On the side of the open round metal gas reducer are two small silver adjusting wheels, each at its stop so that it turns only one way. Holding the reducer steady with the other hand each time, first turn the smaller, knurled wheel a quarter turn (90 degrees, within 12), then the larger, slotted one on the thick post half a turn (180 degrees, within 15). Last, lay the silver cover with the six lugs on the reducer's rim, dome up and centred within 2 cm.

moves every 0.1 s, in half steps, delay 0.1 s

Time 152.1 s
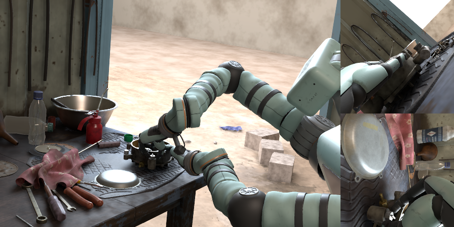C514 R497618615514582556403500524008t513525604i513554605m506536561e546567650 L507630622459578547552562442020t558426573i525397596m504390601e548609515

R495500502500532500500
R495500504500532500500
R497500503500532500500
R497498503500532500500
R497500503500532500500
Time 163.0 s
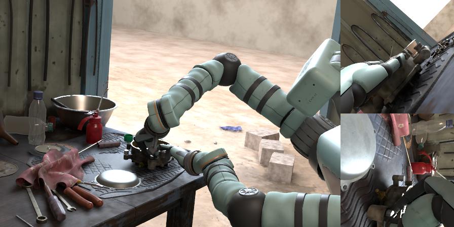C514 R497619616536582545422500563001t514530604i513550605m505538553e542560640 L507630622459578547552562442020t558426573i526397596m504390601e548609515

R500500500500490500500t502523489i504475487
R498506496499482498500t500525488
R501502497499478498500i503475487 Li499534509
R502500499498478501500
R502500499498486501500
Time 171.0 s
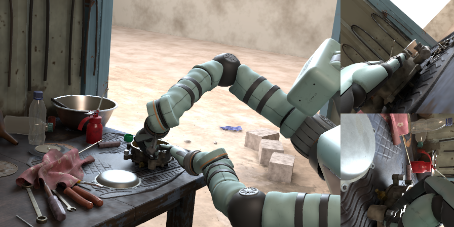C514 R497619616536582545422500562000t514530604i513550605m506537556e542561639 L507630622459578547552562442020t558426573i526397596m504390601e548609515

Rt502525488i506473486m500500498 Li498533509
Rm500501498
hold
R500500500498498501500
R500500500500486500500
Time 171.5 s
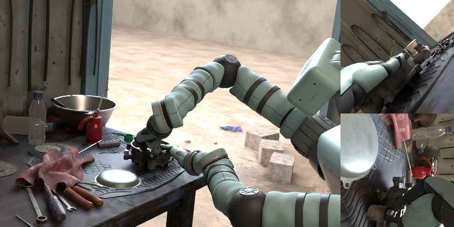C514 R497619616533582547418500558000t514531604i513550605m506537553e542562642 L507630622459578547552562442020t558426573i526397596m504390601e548609515

R502500499500474500500
R502500499500470500500
R502500499500470500500
R499500498500480500500
hold
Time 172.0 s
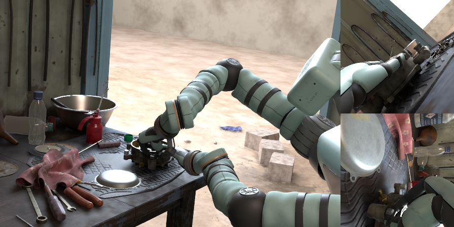C514 R497619616521582553407499538000t514532604i513550606m506538553e545565647 L507630622459578547552562442020t558426573i526397596m504390601e548609515

hold
R499500494499486498500
R499500492499472498500t501524489
R501500493500466500500
R501500493500466500500
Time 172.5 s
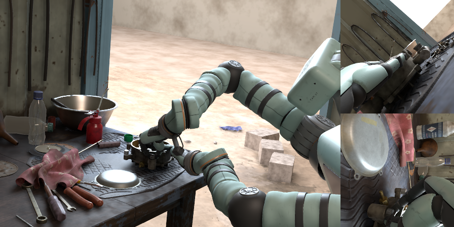C514 R497619616514582556403500524000t514532604i513550606m506538553e547567651 L507630622459578547552562442020t558426573i525397596m504390601e548609515

R501500493499478498500
hold
hold
R499500492
R499500492498496501500
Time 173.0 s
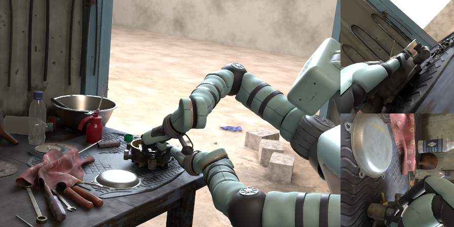C514 R497619616507581558401500511000t514532604i513550606m506538553e549569655 L507630622459578547552562442020t558426573i526397596m504390601e548609515

R500500491498484501500
R501500493499472498500
R503500492499466498500
R503500492499466498500
R501500493500478500500
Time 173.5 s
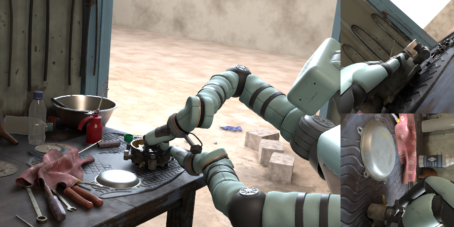C514 R497619616497582558400500495000t513532604i513550606m506538553e553571659 L507630622459578547552563442020t558426573i526397596m504390601e548609515

hold
hold
hold
Rt500518492i504479490
Rt500506498i501492498
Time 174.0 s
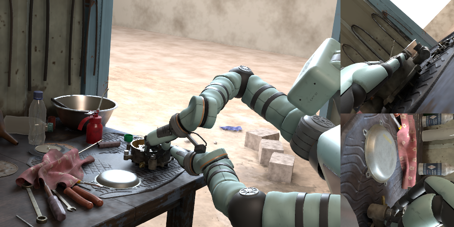C514 R497619616491581558401499485000t513531604i513550606m506538553e556572661 L507630622459578547552563442020t558426573i526397596m504390601e548609515

Rt500499500i500501500 Li499534509
Rt500499500i500501500
R500500496t500499500i500501500
Rt501499499i500502499
Rt501498499i500503499
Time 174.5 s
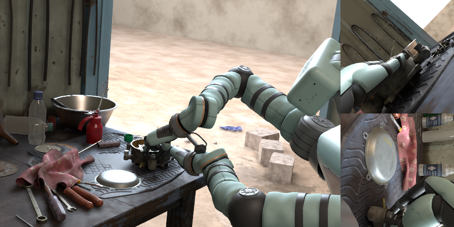C514 R497619615491581557401499485004t512528604i513552606m506538553e555572661 L507630622459578547552562442020t558426573i526397596m504390601e548609515

R500500500i500503499
hold
Rt500499501i500500501m500498503
Rt500499501m500500505
R499498503499500498500i500499500m500500506
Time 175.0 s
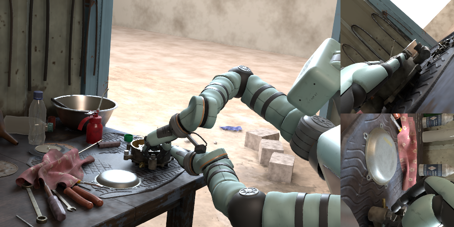C514 R497619615491581557401500485008t513526604i513555605m506537553e555572661 L507630622459578547552562442020t558426573i526397596m504390601e548609515

R500498504499502498500t500499500m500500505
R499496503498514501500m500500504
R496496500500528500500m500499503
R495498498500534500500m499500502
R495498498500536500500
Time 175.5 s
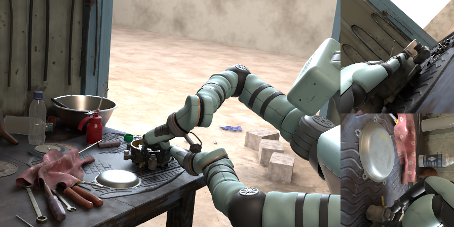C514 R497618615500582557400500499008t513525604i513554605m506536561e553571659 L507630622459578547552562442020t558426573i526397596m504390601e548609515

R496498500500536500500
R496500502500536500500m500500501
R496500502500536500500
R496498502500534500500
R495498502500534500500
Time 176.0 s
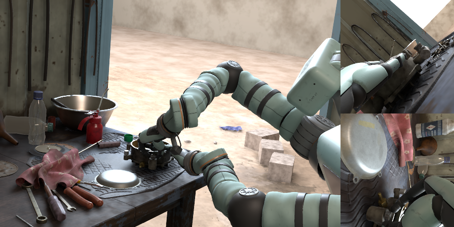C514 R497618615517582555405500530008t513525604i513554605m505536562e546567650 L507630622459578547552562442020t558426573i526397596m504390601e548609515

R495500504500534500500
R497500503500534500500
R497500503500536500500
R497500503500536500500
R498502505500532500500
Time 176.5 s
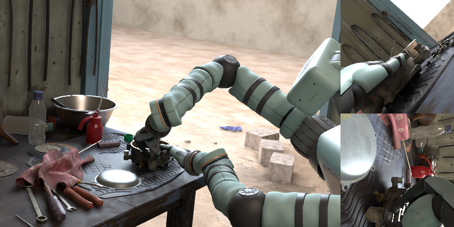C514 R496618615536582545422500562008t513525604i513554605m505536562e542562641 L507630622459578547552562442020t558426573i526397596m504390601e548609515

R501502506500520500500
R502504505
R502504504
hold
hold
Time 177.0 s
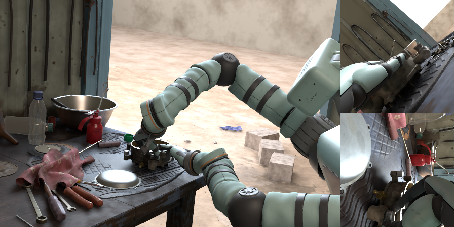C514 R497619616541582540430500572007t513525604i513553605m505536562e541560637 L507630622459578547552562442020t558426573i526397596m504390601e548609515

R501500502499498498500t500504500i500497500
R502500499499496498500
R500500500500496500500
Rt500504500i500499500
R501500502t500501500
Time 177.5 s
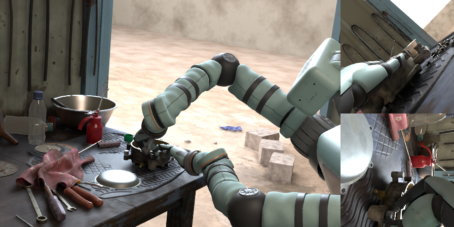C514 R497619616540582541428500570004t513528604i513552605m505536562e541560638 L507630622459578547552562442020t558426573i526397596m504390601e548609515

Rt500507498i501492498m500500499
Rt501514495i502485495m500500497
Rt502519492i504480491 Li498533509
R500500500500498500500m500500497
R500500500500490500500t502519492i504480491m500500497
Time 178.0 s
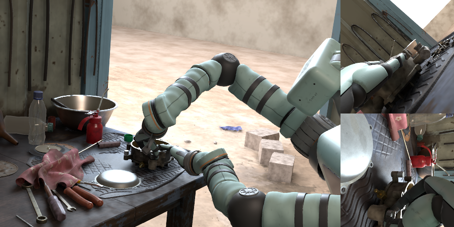C514 R497619616540582541428500570001t513530604i513550605m505536560e541560638 L507630622459578547552562442020t558426573i526397596m504390601e548609515

R500500500500480500500t502520492i504479491
R501500497500476500500t502523490i504477489m500500497
R501500497499476498500t503525488i505475487
R499500498499484498500m500500497
hold
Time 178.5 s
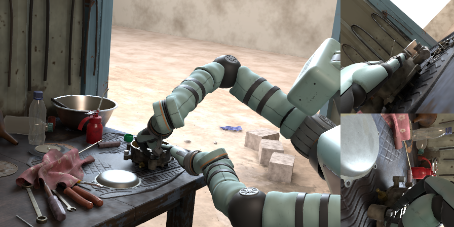C514 R497619616532582548417500556000t513531604i513550605m505536556e542562642 L507630622459578547552562442020t558426573i526397596m504390601e548609515

Rm500500498
hold
R497500499498498501500
R499500498500490500500m500501499
R498500496500482500500
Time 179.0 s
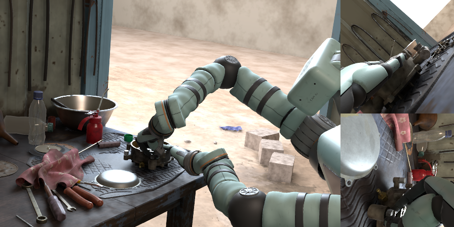C514 R497619616531582548416500554000t513531604i513550605m505536554e543563643 L507630622459578547552562442020t558426573i526397596m504390601e548609515

R500500496500478500500
R500500496500478500500
R498500496499486498500
hold
hold
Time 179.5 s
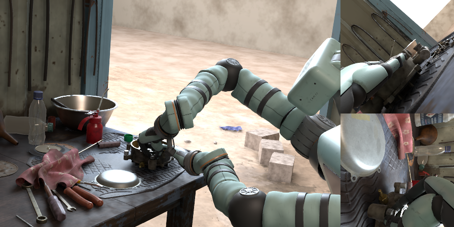C514 R497619616523582553408500540000t514532603i513550605m505537553e544565647 L507630622459578547552562442020t558426573i526397596m504390601e548609515

R498500495498484501500e502520514
R499500494498470501500
R502500495500466500500
R501500493500468500500t501522490
R499500494500478500500
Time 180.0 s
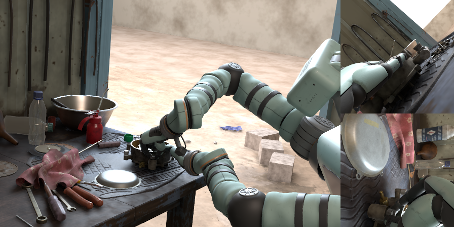C514 R497619616513582556403500524000t514532603i513550605m505537553e547569652 L507630622459578547552562442020t558426573i526397596m504390601e548609515

hold
Li499534509
hold
R499500494499498498500
R501500493499488498500
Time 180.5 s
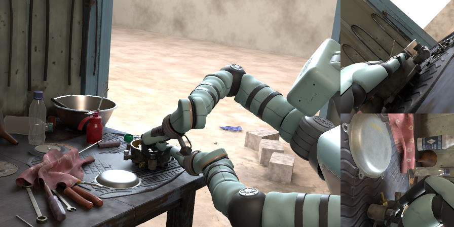C514 R497619616508582557401499515000t513531603i513550605m505537553e549570654 L507630622459578547552563442020t558426573i526397596m504390601e548609515

R502500495499476498500
R502500495499472498500 Li499534509
R503500497500472500500t503523489i505474487
R504500498500472500500
R504500498499472498500
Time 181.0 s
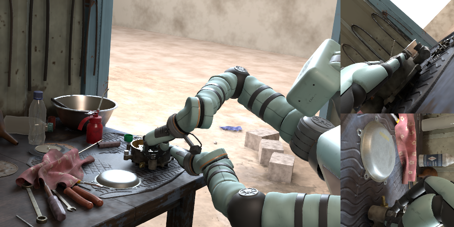C514 R497619615496582558400500494000t513531604i513550605m505537553e552572659 L507630622459578547552563442020t558426573i526397596m504390601e548609515

R504500498499482498500
hold
hold
Rt501517493i504479491
Rt500506498i501492498
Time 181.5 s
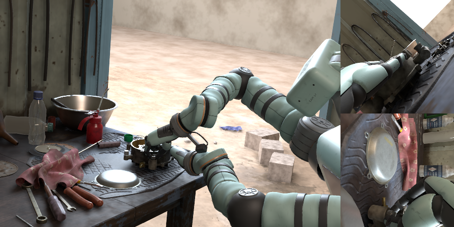C514 R498619615490582557401500483000t514532603i513551605m505537553e556573662 L507630622459578547552563442020t558426573i526397596m504390601e548609515

Rt500499500i500501500
Ri500501500
Rt500498500i500501500
Rt500498500i500501500
Rt500498500i500501499
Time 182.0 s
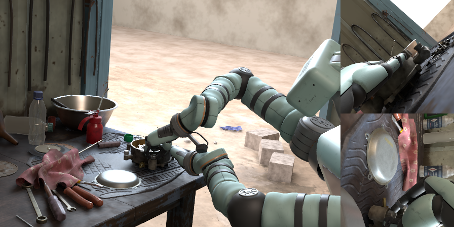C514 R498619615490582557401500483004t514529604i513554606m505537553e556573662 L507630622459578547552562442020t558426573i526397596m504390601e548609515

hold
hold
hold
hold
R498498501
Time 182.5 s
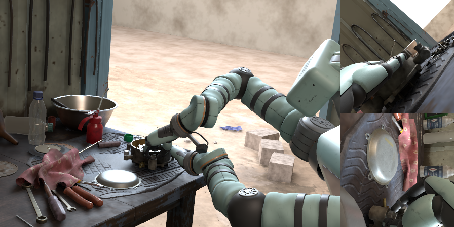C514 R498619615491582557401500483005t514528604i513555605m505537553e556573662 L507630622459578547552562442020t558426573i526397596m504390601e548609515

R498498501498502501500
R498496501498514501500t500498500i500499500m500499502
R497496499500528500500m500500504
R495496498502532499500t499497501m500500503
R495498498500532500500m500500506
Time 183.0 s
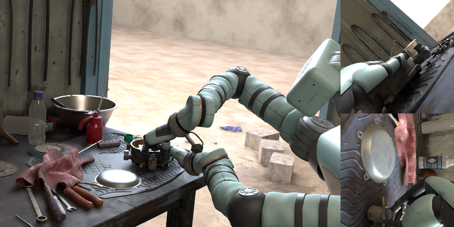C514 R498618615496582557400500494006t514527604i513554605m505537555e553573659 L507630622459578547552562442020t558426573i526397596m504390601e548609515

R496498500500534500500
R496498502500534500500m500500504
R496498502500534500500
R497500503500534500500m500500502
R495500504500534500500
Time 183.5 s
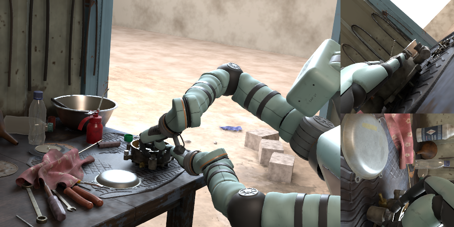C514 R497618615517582555404500529008t513525605i513554605m505537561e546569651 L507630622459578547552562442020t558426573i526397596m504390601e548609515

R495500502500532500500
R496500502500532500500
R497500503500530500500
R500502504500520500500
R502506505
